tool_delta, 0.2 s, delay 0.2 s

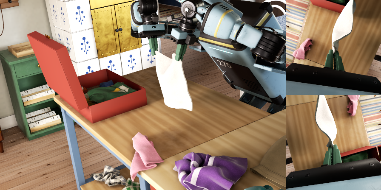R -7 517 1745, 4 91 -41, -87 -17 -46, 3. L 88 500 1583, -31 94 15, 79 16 60, 5. Base. Camera 791, -4 38 93, 99 11 0

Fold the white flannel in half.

R505502487501492495498 L495500505497502513495 B500500500
